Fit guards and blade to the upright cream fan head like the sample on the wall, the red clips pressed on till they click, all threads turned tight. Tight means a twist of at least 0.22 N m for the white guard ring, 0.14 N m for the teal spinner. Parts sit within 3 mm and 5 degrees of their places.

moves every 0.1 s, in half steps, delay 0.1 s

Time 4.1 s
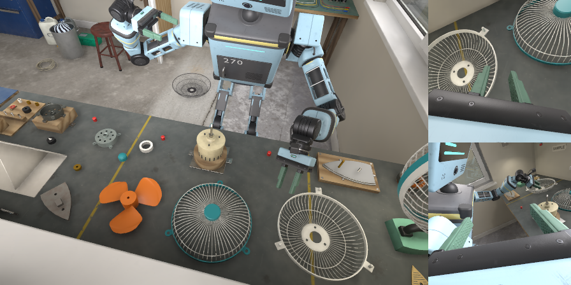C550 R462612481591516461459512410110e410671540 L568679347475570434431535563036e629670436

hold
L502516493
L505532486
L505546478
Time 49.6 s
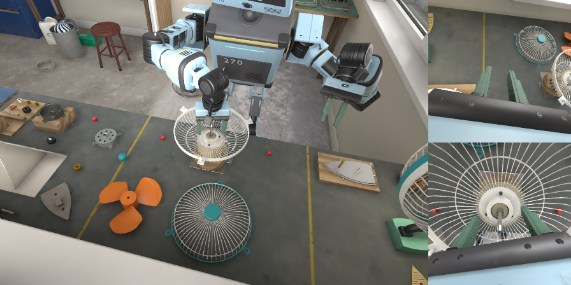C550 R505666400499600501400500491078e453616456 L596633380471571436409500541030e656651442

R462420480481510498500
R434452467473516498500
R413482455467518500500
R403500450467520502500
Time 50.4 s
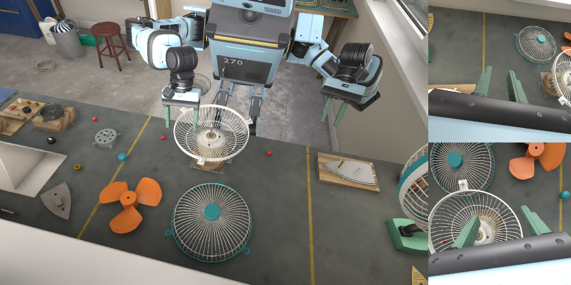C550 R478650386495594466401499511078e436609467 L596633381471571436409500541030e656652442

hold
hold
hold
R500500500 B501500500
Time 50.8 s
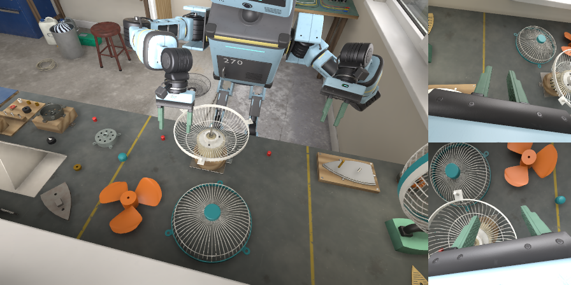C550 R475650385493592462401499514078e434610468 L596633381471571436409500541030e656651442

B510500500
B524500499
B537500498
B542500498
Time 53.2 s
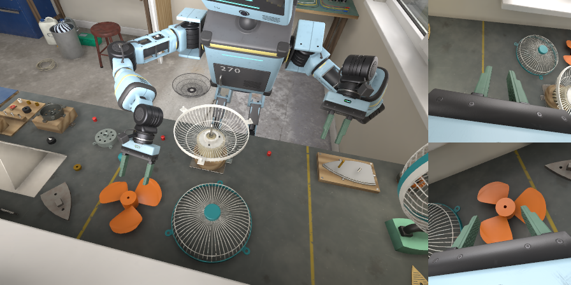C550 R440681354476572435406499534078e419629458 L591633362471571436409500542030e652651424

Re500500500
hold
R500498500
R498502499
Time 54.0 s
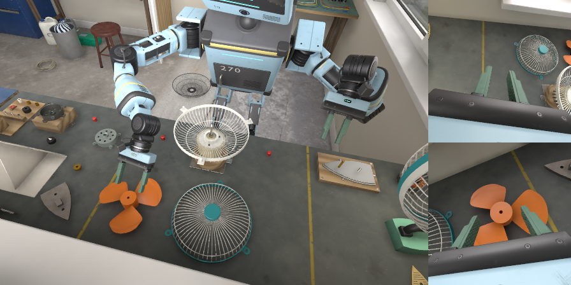C550 R437688350474571434406499535078e420631456 L591633363471571436409500542030e652651424

R489548474499500502500
R493534479
R496518491
hold
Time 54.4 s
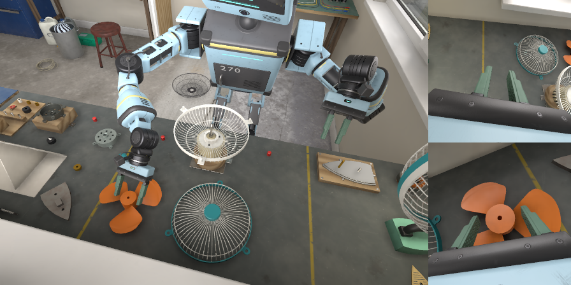C550 R435697345474570434406498535078e425638452 L591633362471571436409500542030e652651424

R500500500
hold
R500500500500500500460
R500500500500500500460
R500498500500500500460
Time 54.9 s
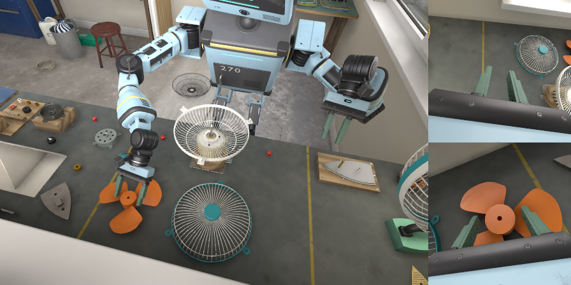C550 R435697345474570434406498535078e425638452 L591633362471571436409500542030e652651424

R500498500500500500460
R500500500500500500490
R500500500500500500490
R500496500500500500490
R500476500
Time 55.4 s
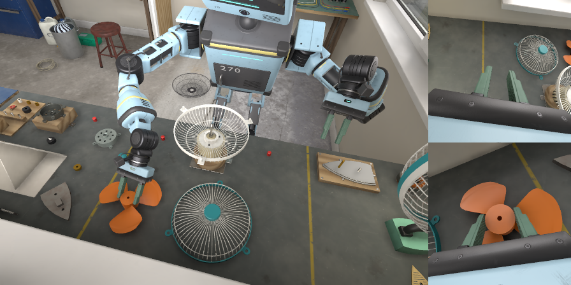C550 R435697345474570434406498535053e425638452 L591633362471571436409500542030e652651424

R502452500500498500500
R504424501500492500500e484458512
R507404504500484500500e481448513
R512392507500480500500e480446517
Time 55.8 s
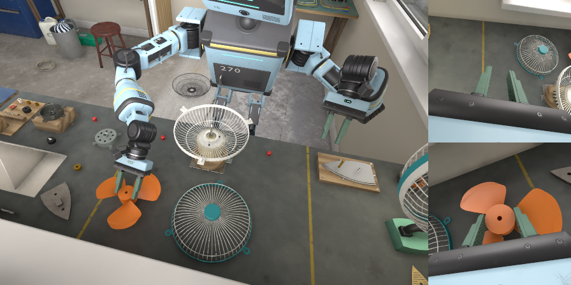C550 R435685345476570433405498532053e424633453 L591634362471571436409500542030e652651424

R519394512500480500500e481452521
R530398520500480500500e483452523
R535402526502480500500
R547406532500480500500
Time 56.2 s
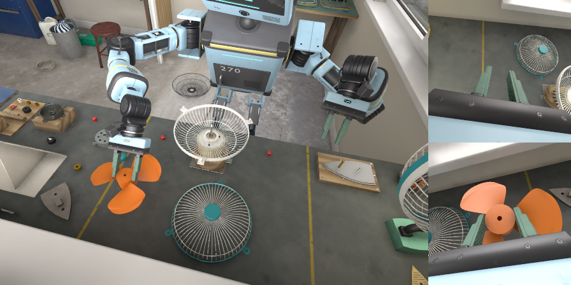C550 R440663348486570430402498517053e419623458 L591633362471571436409500542030e652652424

R556422542500480500500
R565430548500480500500
R571442555502480500500
R578456559500480500500
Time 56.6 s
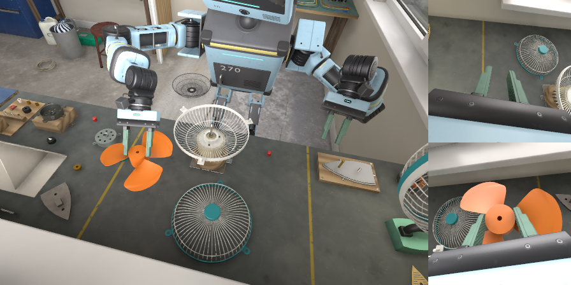C550 R453646357497570429400498502053e416615463 L591634362471571436409500542030e652651424

R583468562500480498500e491478521
R584482566501480498500
R588488567502480500500
R586492565500480500500
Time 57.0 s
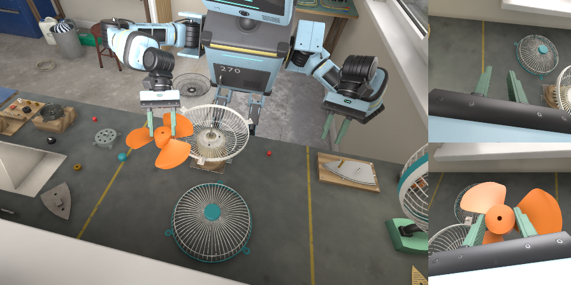C550 R470640371508571430401499488053e415611466 L591634362471571436409500542030e652652424

R588498567500480500500
R587500569500480500500e506486499
R587502567502480500500e511484493
R587506567502480500500e514486488
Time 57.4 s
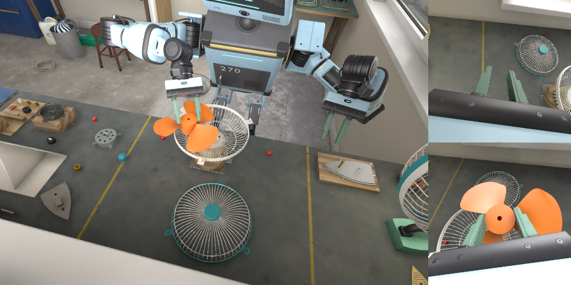C550 R489640385518570431404498473053e415609467 L591633362471571436409500542030e652652424

R581512562500482500500e517492484
R561518549500484500500e513496486
R539524532500488500500
R518516516
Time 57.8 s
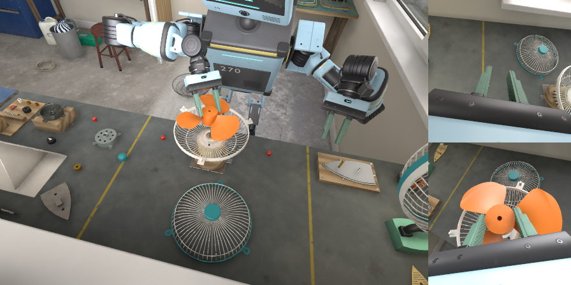C550 R504642397526571434408498461053e418606464 L591633362471571436409500542030e652652424

R507508504
hold
hold
R500508498500498500500
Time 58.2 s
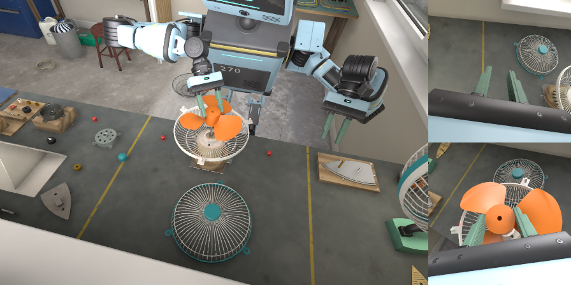C550 R506644398527571435408499460053e419607463 L591633362471571436409500542030e652651424

R500518498
R500520498
R500518500
R500518500
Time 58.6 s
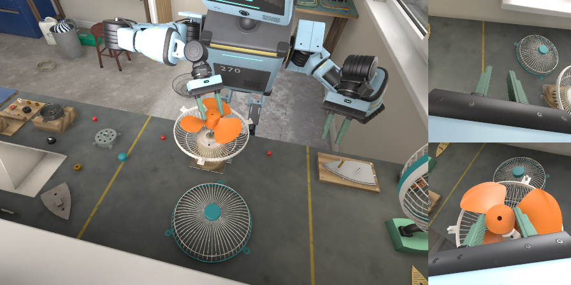C550 R506647398528571435409499459053e419609462 L591633362471571436409500542030e652651424

R500516500
R500518500
hold
hold
R500506500
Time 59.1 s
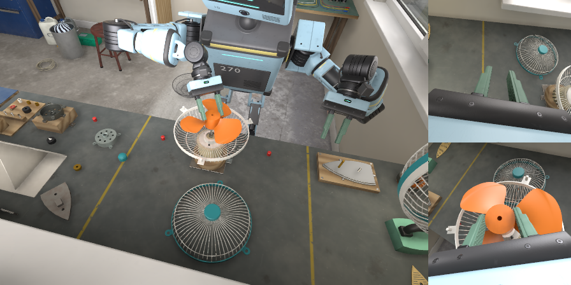C550 R506648398528569434409498459053e418610462 L591633363471571436409500542030e652651424

R500494500
R498482500
R499474502
R499482502
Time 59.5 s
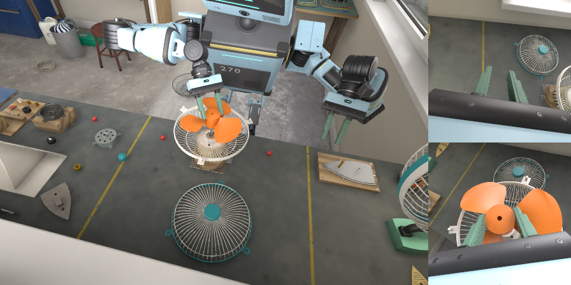C550 R506646398528571435409499459053e419609462 L591634362471571436409500542030e652652424

hold
hold
hold
R502508500
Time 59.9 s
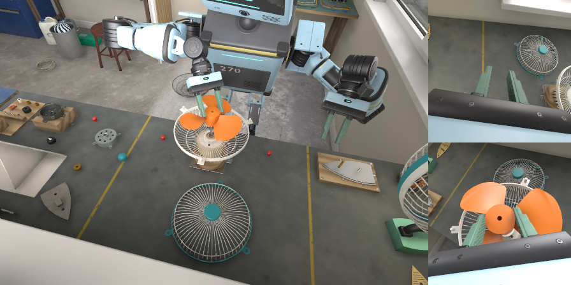C550 R506644398528571435409499459053e419608463 L591633362471571436409500542030e652651424

R502518500e501502498
R502522500
R500518500
R500516500
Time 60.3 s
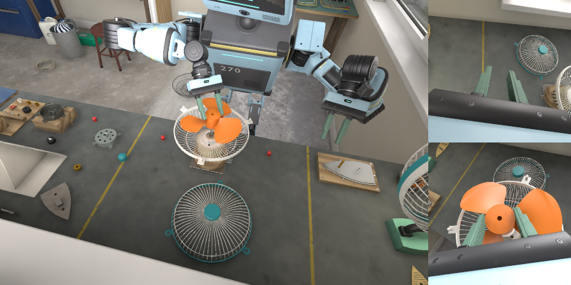C550 R506648398528571435409499459053e419609462 L591633362471571436409500542030e652651424

R500514500
R500510500
hold
hold
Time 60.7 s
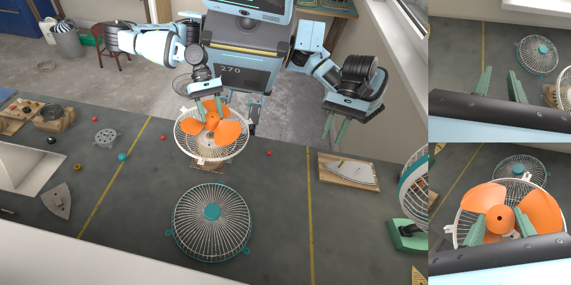C550 R506650398528571435409499459053e418610462 L591633362471571436409500542030e652651424

hold
R500518500
R500536498
R501544498
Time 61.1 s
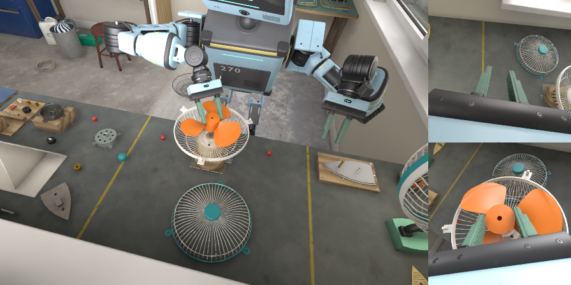C550 R506653398528571435409499459053e418611462 L591633363471571436409500542030e652651424

R501538498e501514496
R501532498e501514496
R503522497e499512496
hold
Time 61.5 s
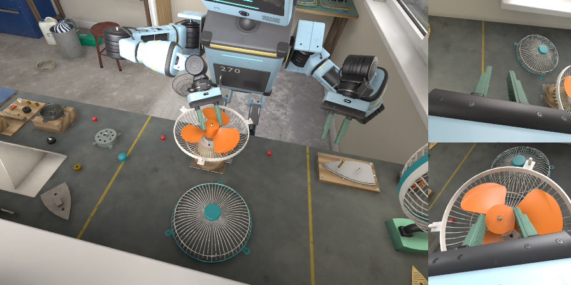C550 R506660399528571435409499459053e418616461 L591633363471571436409500542030e652652424

R503508495
hold
hold
R501508498502486500500
R502510500502472500500
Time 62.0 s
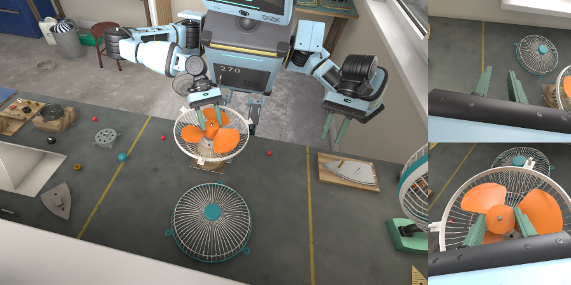C550 R506660399529570435409499458053e418616461 L591633363471571436409500542030e652652424

R502510500502466501500
R502508500500464502500
R502508500500464502500e489500515
R502508500502464501500e494498510
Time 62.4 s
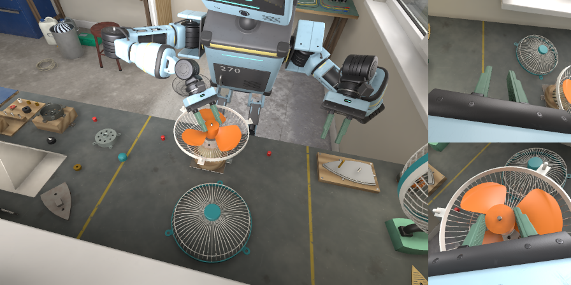C550 R506660399545570444422499437053e414618465 L591633363471571436409500542030e652652424

R502508500502464501500e495506505
R502508500500464502500e495512503
R502508500500464502500e500512498
R501508498500466502500
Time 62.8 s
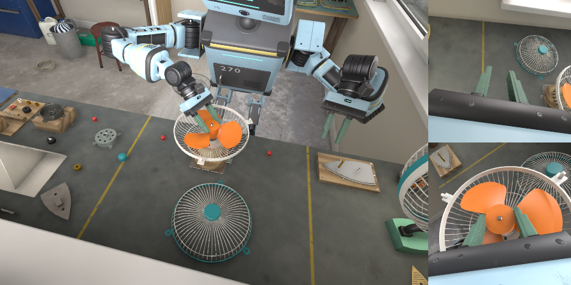C550 R507660399557570458441499419053e412619467 L591633363471571436409500542030e652651424

R501508498500466502500
R500508498499464502500
R500508498498464500500
R500508498498466500500
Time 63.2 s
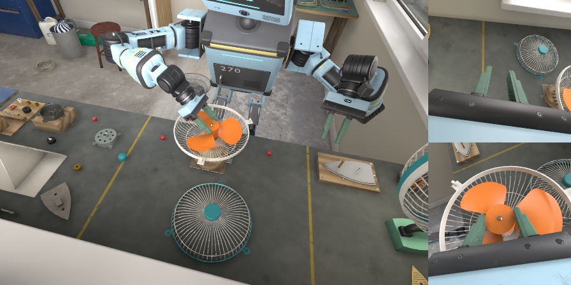C550 R507660400567570475465500406053e413623466 L591633363471571436409500542030e652652424

R501508498499466502500
R501508498499466502500
R500508498499478502500
hold
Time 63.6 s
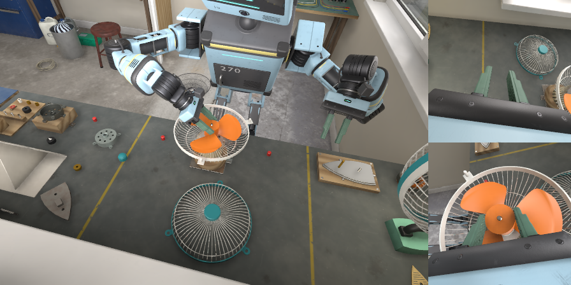C550 R507660400571570492488500401053e415627462 L591633363471571436409500542030e652652424

hold
R499508496500486500500
R500508498500472500500
R500508498499464502500e528504471
